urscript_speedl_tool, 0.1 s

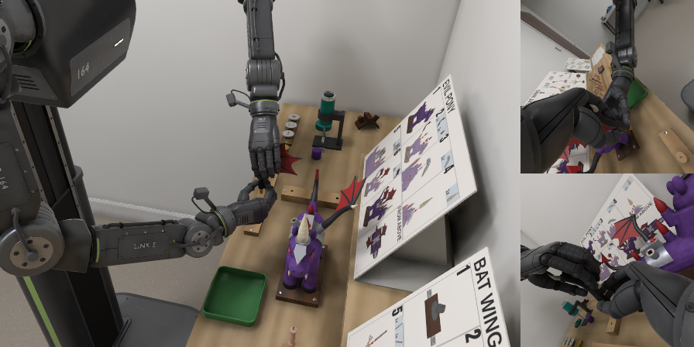R 13 631 767, 23 0 97, 97 0 -23, 9, tips 12 28 104, 20 49 105, 5 50 105, -9 36 47, -18 35 42. L 15 598 777, 16 98 -10, 14 7 99, 24, tips 13 -21 104, 18 -57 105, 3 -58 105, -11 -59 102, -23 -60 92. Base. Camera 796, 1 62 79, 100 -2 0

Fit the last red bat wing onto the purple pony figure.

speedl(in_tool([0.000, 0.000, 0.000, 0.00, 0.00, 0.00]), a=5) # right
rq_move(255) # right
set_thumb([0.000, 0.000, 0.000]) # right
set_index([0.000, 0.000, 0.000]) # right
set_middle([0.000, 0.000, 0.000]) # right
set_ring([0.000, 0.000, 0.000]) # right
set_little([0.000, 0.000, 0.000]) # right
speedl(in_tool([0.000, 0.000, 0.000, 0.00, 0.00, 0.00]), a=5) # left
rq_move(203) # left
set_thumb([0.000, 0.000, 0.000]) # left
set_index([0.000, 0.000, 0.000]) # left
set_middle([0.000, 0.000, 0.000]) # left
set_ring([0.000, 0.000, 0.000]) # left
set_little([0.000, 0.000, 0.000]) # left
set_base([0.000, 0.000, 0.00])
